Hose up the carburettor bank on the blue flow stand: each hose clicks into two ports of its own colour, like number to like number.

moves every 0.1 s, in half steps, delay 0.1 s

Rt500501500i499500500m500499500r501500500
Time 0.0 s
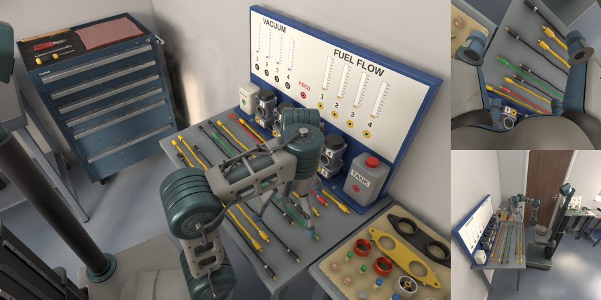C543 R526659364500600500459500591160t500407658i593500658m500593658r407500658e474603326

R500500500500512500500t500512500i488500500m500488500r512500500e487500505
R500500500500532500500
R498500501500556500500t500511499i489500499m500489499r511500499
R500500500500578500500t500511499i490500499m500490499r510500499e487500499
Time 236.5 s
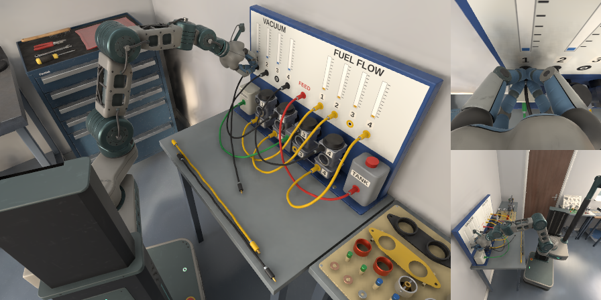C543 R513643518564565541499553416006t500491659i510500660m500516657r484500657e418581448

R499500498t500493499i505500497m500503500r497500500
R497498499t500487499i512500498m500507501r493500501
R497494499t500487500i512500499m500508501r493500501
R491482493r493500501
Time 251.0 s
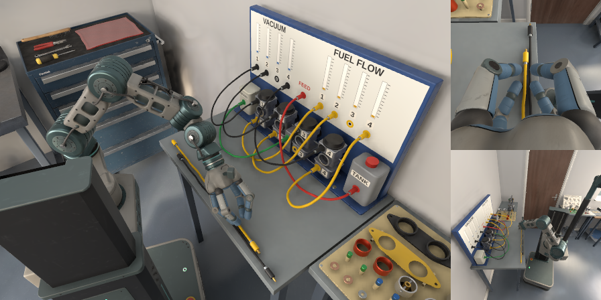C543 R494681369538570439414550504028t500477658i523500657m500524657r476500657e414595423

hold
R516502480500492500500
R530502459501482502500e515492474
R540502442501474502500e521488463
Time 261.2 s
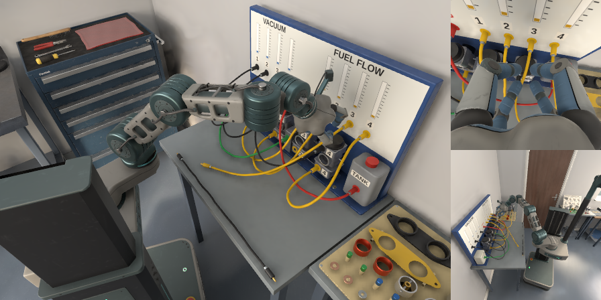C543 R553635408549576542517538409028t500477657i523500657m500524657r477500657e459594393

R397520509468446511500e471460508
R404522524471446512500e470462521
R408522535474444511500e472464525
R410522538477442512500e472466525
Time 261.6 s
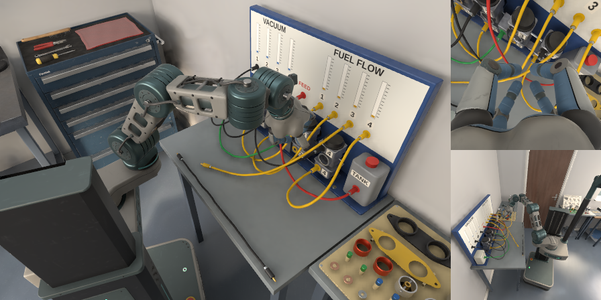C543 R531640410529588538549521416028t500477657i523500657m500524657r477500657e451586397

R409524536479440513500e473472524
R409524536482440514500e474476522
R410524538486440513500e476480521
R410524538490440513500e477482518
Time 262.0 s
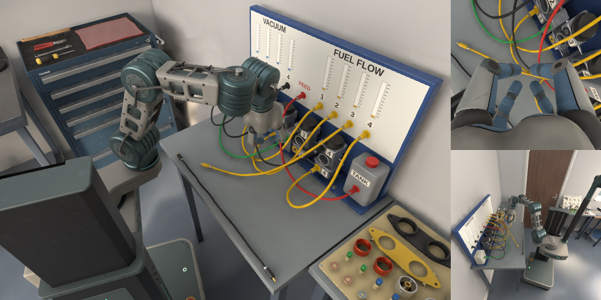C543 R514644416509594534576515437028t500477657i523500657m500524657r477500657e446581401

R407524537494440516500e481486512
R411526536496440517500e489490509
R418536533502440519500e504498505
R428548530509442522500e523504497
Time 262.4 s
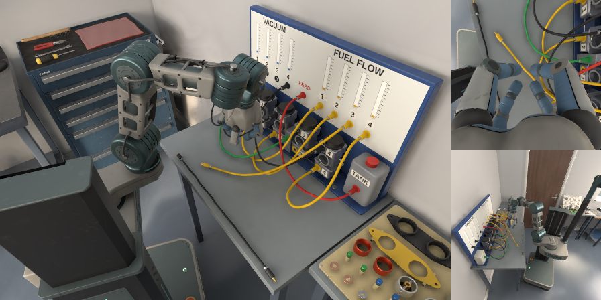C543 R494649423487595528594520473028t500477657i523500657m500524657r477500657e441578405

R446568521518446527500e552516489
R466586512524452531500
R485600506529460533500
R501604502531468532500
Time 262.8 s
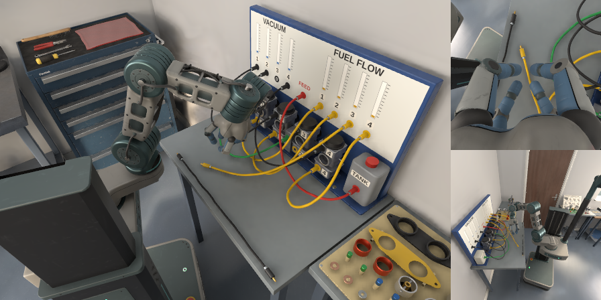C543 R482662427459587527591538514028t500477657i523500657m500524657r477500657e451582404

R506588498526476526500
R504566498520484517500
R500534500510492509500
R502510499503498503500
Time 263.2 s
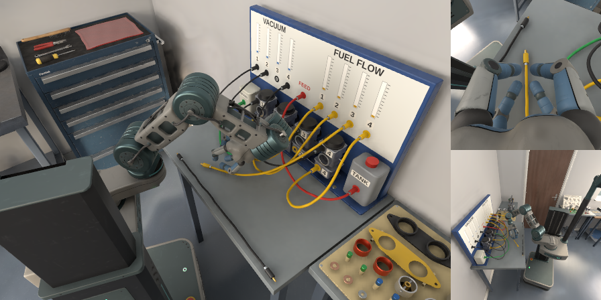C543 R481681427436570533576551540028t500477657i523500657m500524657r477500657e475600396

hold
R500498500
R494500502e492486501
R472502516e470470521
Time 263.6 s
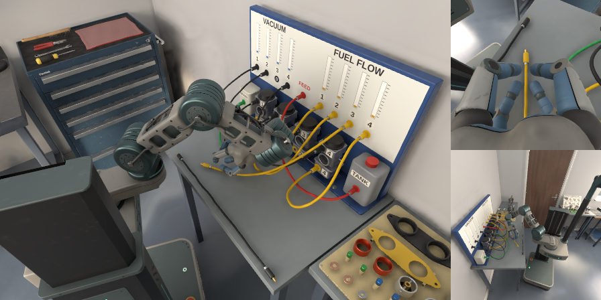C543 R481681427436569533576551541028t500477657i523500657m500524657r477500657e476600395

R449508528
R443528535
R454548526
R474552511499498498500
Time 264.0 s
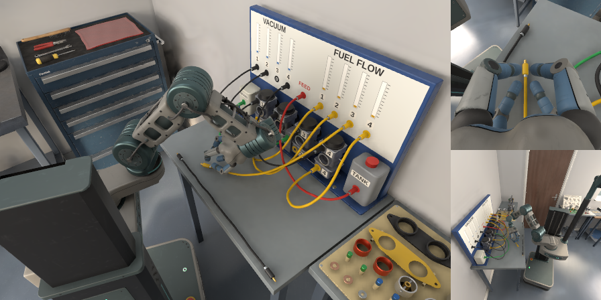C543 R472686433436569533576551541028t500477657i523500657m500524657r477500657e467594403

R491542504
R500522500
Rr498500501
Rt500505500i495500500m500499502r501500502
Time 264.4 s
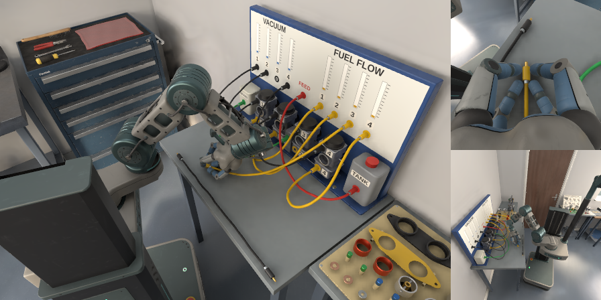C543 R469692433436569533576551541024t500477657i523500657m500520655r480500656e468595405

R501504502m500500502
R501504502t500505500i495500500m500500502r501500502
Rt500505500i495500500m500499502r501500502
Rt500505500i495500500m500499502r502500502
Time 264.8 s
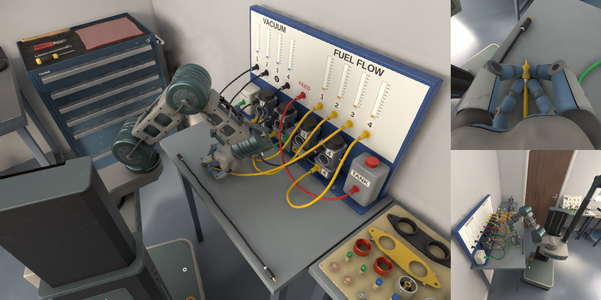C543 R470693433436570532576550541017t500481657i519500657m500517656r483500656e468595405

Rt500505500i495500500m500498501r498500501
Rt500505500i495500500m500502501
Rt500505500i495500500
Rt500505500i495500500
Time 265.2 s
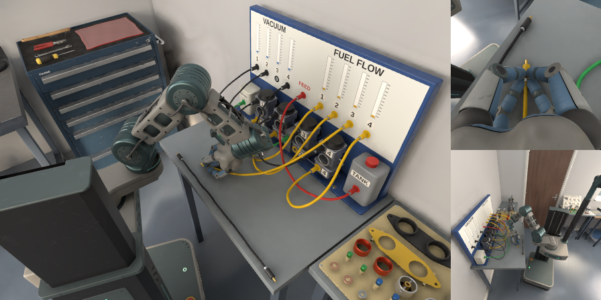C543 R470693433436570532576550541009t500488658i513500658m500516657r484500657e468595405

Rt500506500i494500500
Rt500507499i493500499
Rt500508499i492500499m500502501
Rt500503498i490500498
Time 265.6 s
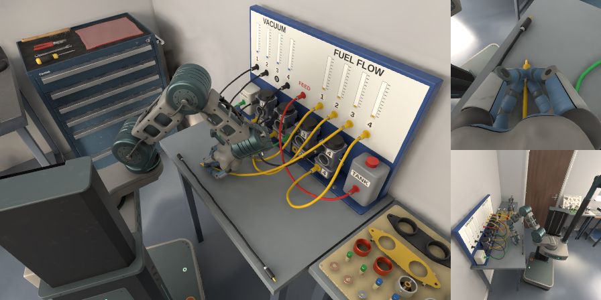C543 R470693433436570532576550541007t500491659i511500660m500516657r484500657e468595405

Rt500510494i486500492m500493497r507500497
Rt500511494i486500492m500492497r508500497
hold
hold
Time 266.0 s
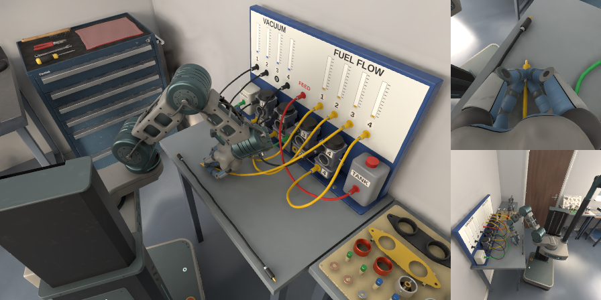C543 R470693433436570532576550541006t500491659i511500660m500516656r484500656e468595405

hold
R499474503
R499442503
R502414499497502499500
R507402495495506498500
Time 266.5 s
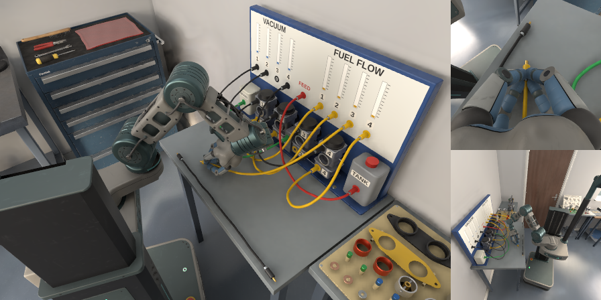C543 R469687434436570532576550541005t500492659i511500660m500516657r484500657e466593405

R519396488487514490500
R533396480480526483500
R543402473474538479500e454458468
R550416470474546479500e453464461
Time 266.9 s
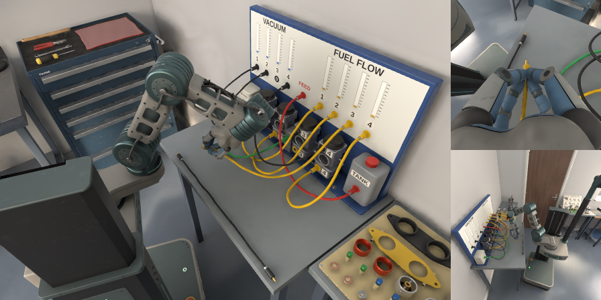C543 R475664431449580531586545524005t500492659i511500660m500516657r484500657e454582400

R557440471481552480500e457474466
R562462476487556484500
R564480477492560486500
R566492476498562490500
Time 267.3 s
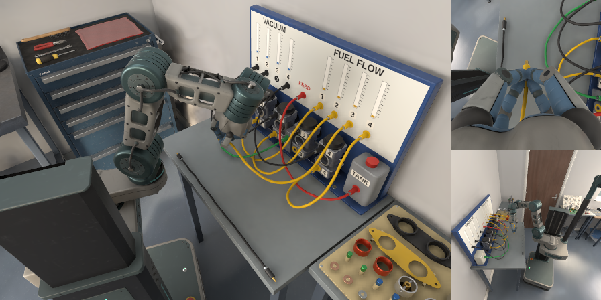C543 R488653426474590534593534483005t500492659i511500660m500516657r484500657e446578396

R564496477503562492500
R566498476505562491500
R566500476508562492500
R565500479511560495500
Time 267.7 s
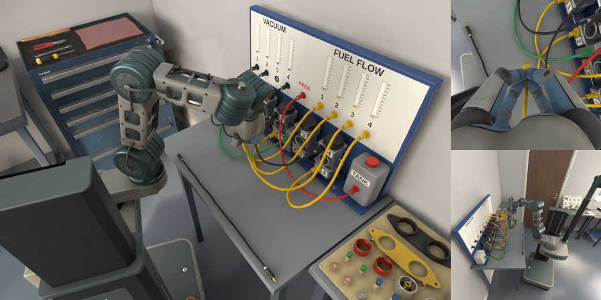C543 R501652422493590542580530449005t500492659i511500660m500516657r484500657e443577395

R565500479516560496500
R565500479518560497500
R563502480523558499500
R565506479528556499500
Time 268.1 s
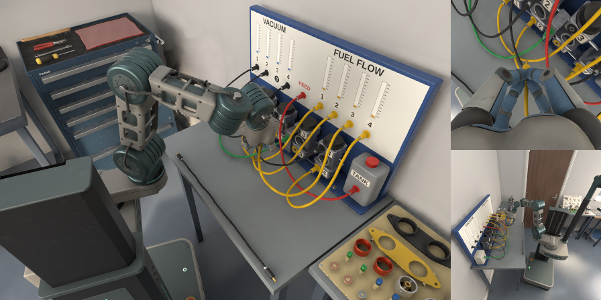C543 R517652418518584551548537421005t500492659i511500660m500516657r484500657e444578392

R563518484530556498500
R558534493530554500500
R549562508532550499500
R540586518532546499500
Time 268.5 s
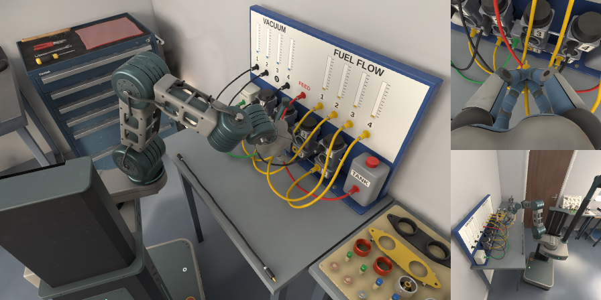C543 R529656416536574556519553417005t500492659i511500660m500516657r484500657e447579390

R527596528528538499500
R516592532523528497500
R503578538514518498500
R491560545
